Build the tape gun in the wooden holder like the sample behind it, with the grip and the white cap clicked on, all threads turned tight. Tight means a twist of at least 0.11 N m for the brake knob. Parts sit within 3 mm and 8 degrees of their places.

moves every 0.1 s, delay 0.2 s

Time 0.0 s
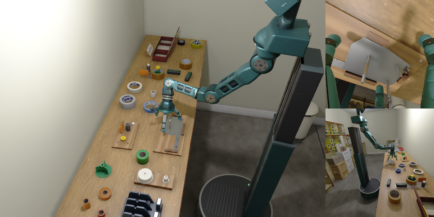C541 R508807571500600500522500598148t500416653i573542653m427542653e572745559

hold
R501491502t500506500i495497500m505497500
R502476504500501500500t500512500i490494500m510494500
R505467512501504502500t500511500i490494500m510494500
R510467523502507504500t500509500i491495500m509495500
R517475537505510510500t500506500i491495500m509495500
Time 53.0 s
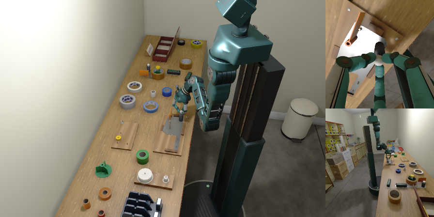C541 R532798585500600500598501483014t500483652i511507651m486508652e563761520

R501506500i497497498m503497499
R500507499i497497498m503496499
R500507500i496497498m503496498
R500505500i497497498m503496498
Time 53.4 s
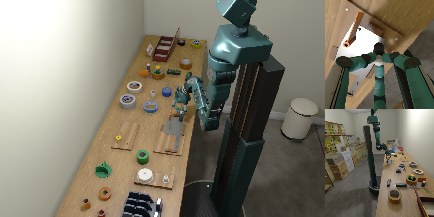C541 R532800585500600499598499483014t500484652i512507651m486508653e563761521

Ri497497498m503496498
Ri497497498m503496498
Ri497497498m503496498
Ri497497498m503496498
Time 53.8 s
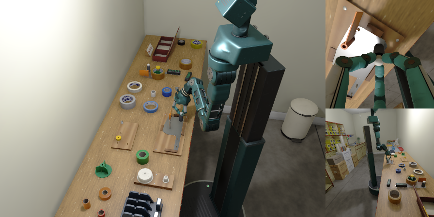C541 R532802585500600499598499483014t500483652i512507651m486508652e563761520

Rt500502499i498498499m501498499
Rt500501500i499500500m500500501
Rt500499500i501501500m499500500
Rt500498500i502501500m499501500
R500495500t500497500i502501500m498501500
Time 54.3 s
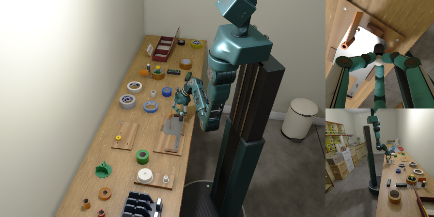C541 R532802585500600499598500483015t500483652i512507651m486508653e563761520

R499486499t500497500i503501500m497502500
R499484498t500494500i507504501m494504500
R499492499i507504501
Rt500496500
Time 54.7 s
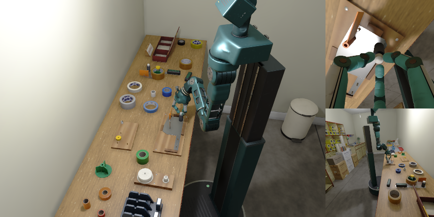C541 R532799585500600499598500483020t500480652i514508652m484509653e563761521

R500500500i503502500
Ri502501500
R500500500501500501500t500505500i496498500m505497500
hold
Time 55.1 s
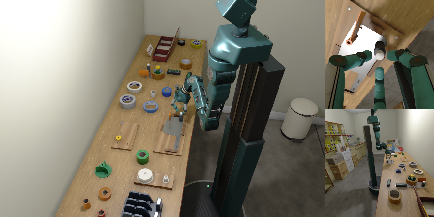C541 R532797584500600499598499483033t500475652i521512652m478512653e563761521

R500500500500500500500
Rt500505500i495497500m505497500
Rt500504500m505497500
Rt500504500i496497500m505497500
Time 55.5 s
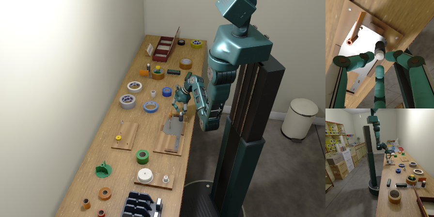C541 R532797584500600500598500483023t500480652i517510652m483510653e563761521

Rt500505500i495497500m505497499
Ri495497500m505497499
Rt500505500i495497500m505497500
Rt500505500i495497500m504498500
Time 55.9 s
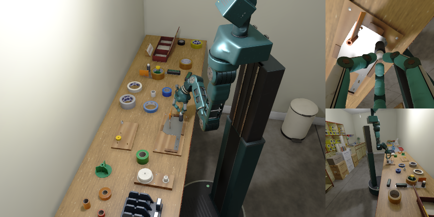C541 R532797585500600500598500483009t500486652i511507653m490506652e563761521

Rt500505500i495497500m504498500
Rt500505500i495497500m504498500
R500502500t500505500
R500505500t500503498i494497497m505497497
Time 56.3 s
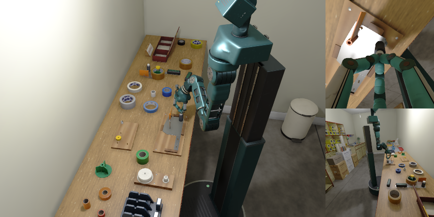C541 R532797585500600500598500483001t500491653i507504653m493504653e563761521

R501507500t500505498i492495496m507496496
R501507500t500505497m508496496
R500509500
R500512500t500505498
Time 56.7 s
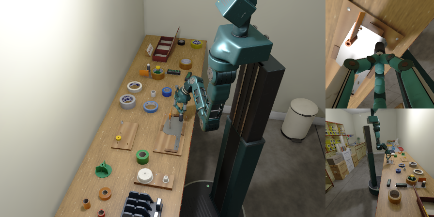C541 R532798585500600500598500483000t500492653i507504654m493504653e563761520

R499515500
R499517500
R499518500
hold
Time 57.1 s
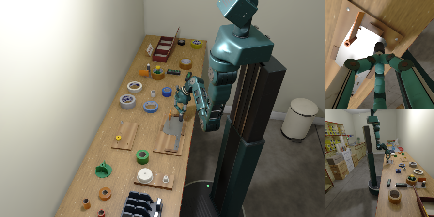C541 R532799585499600501598501483000t500492653i507504654m493504653e563761520

hold
R499508500
R499497500
R499487500
R499481500
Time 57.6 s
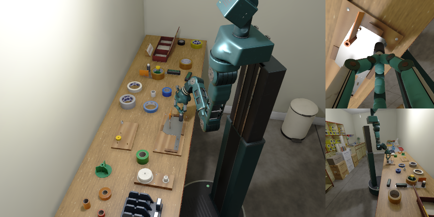C541 R532799585500600501598501483000t500492653i507504654m493504653e563761520

R501486499i493496495m507496496
Rt500504497i494496495
Ri494496496
hold
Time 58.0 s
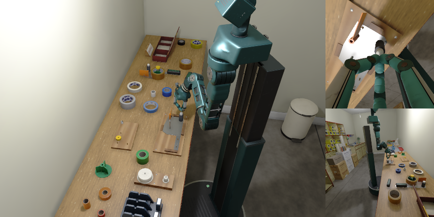C541 R532793584500600500598500483000t500492653i507504654m493504654e563761522

hold
hold
R490496490502494501500t500502499i496498497m504498497
R479492479504488502500t500492500i506503499m494504499
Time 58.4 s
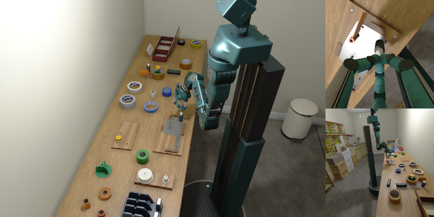C541 R532793585500600500598500483000t500492652i507504654m494504653e563761522

R467493468508482505500t500481500i517510499m483510499
R459495461512477509500t500478500i520511500m480511500
R455497457513475511500i516509500
R454498456512474511500t500493500
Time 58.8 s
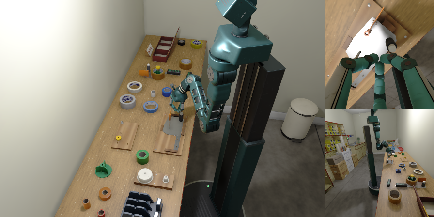C541 R521791575494599508600506504019t500480653i515509652m485508652e565762513

R454499457508474508500
R453499458504474505500i501500500m499500500
R452499459502475502500t500501500
R451500458501476501500
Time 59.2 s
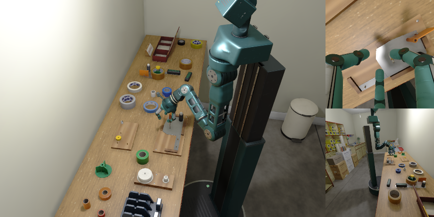C541 R503790559478596518592514538045t500469653i527515652m474515653e569762506

R451500458501477501500
R452500457501478501500
R452500457500479502500
R452500457500481502500
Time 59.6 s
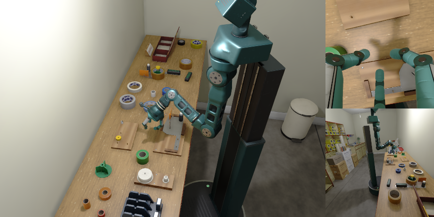C541 R482789541471595512572514568044t500470653i527515652m473515653e563762512

R452500458500483502500
R451501458500484502500
R451502458500485501500
R451503458500485501500
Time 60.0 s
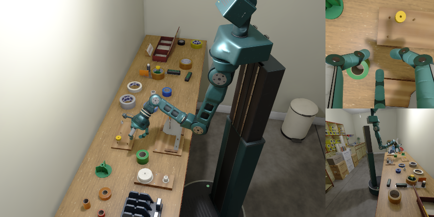C541 R462789522467594504550513586044t500470653i527515652m473515653e549760516

R451504458500486501500
R452505458500488500500
R455507461501490500500
R460510465501491500500
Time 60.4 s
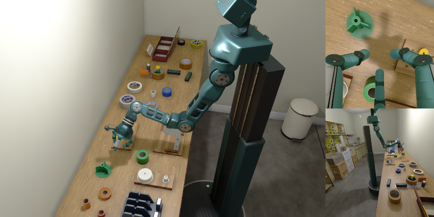C541 R438791501466594497528513595044t500470653i527515652m473515653e525751513

R472514476501494500500
R484515487500497501500
R493509495500498501500
R498502499
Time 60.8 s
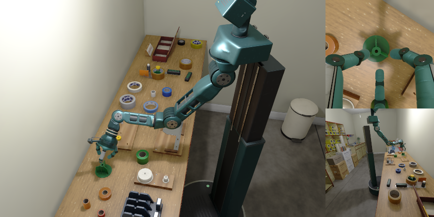C541 R424797488467594495517511598044t500470653i527515652m473515653e512743509

hold
hold
R501511501
R501522501
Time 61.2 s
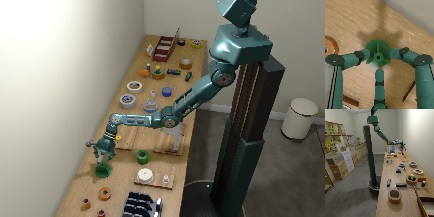C541 R423798487467594495516511598044t500470653i527515652m473515653e511742509

R501525500
R500522500
R500519500
R500515500
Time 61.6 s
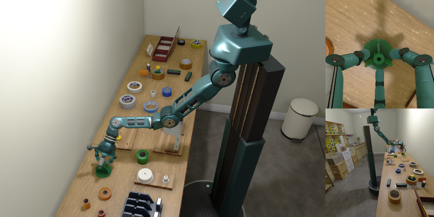C541 R423805487467594495516511598044t500470653i527515652m473515653e510741509

R500509500
hold
hold
hold
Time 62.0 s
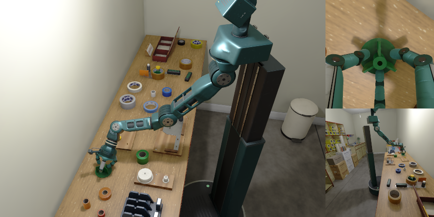C541 R423812487467594495516511598044t500470653i527515652m473515653e508740509

Rt500506500i495497500m506497500
Rt500512500i490494500m511494500
Rt500512500i490494500m511494500
Rt500506500i490494500m506497500
Rt500505500i495497500m505497500
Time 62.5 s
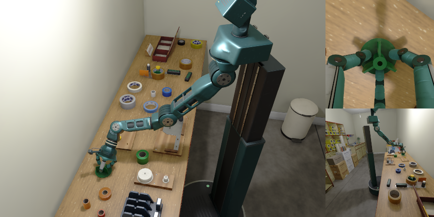C541 R423812487467594495516511598030t500478653i521512653m480512653e508740509

Rt500502499i498499499m503498498
Rt500506497i495497496m508495496
Rt500508496i492495495m510494494
R500494500t500507497
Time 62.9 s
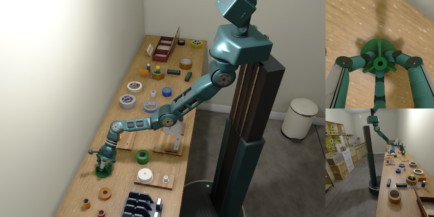C541 R423812487467594495516511598021t500482653i517510653m483510653e508740509

R500483500t500505498i495497498m506496497
R500471500
R500462500
R500457500m507496497
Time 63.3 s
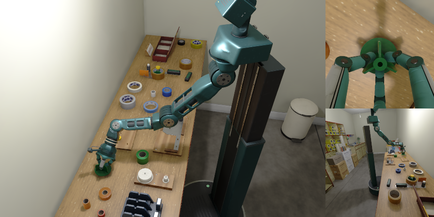C541 R423805487467594495516511598020t500482652i516509652m484509652e510742509

R500457500500500499500t500506498i493496497m508495497
R500463500t500507497m509495496
R500472500
R500483500
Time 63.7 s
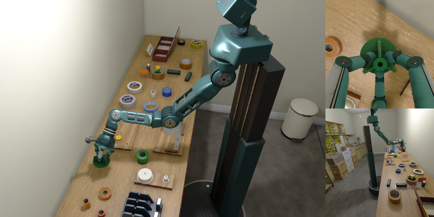C541 R423789487467594495516511598020t500482652i516509652m484509653e511742509

R500493500
hold
hold
hold
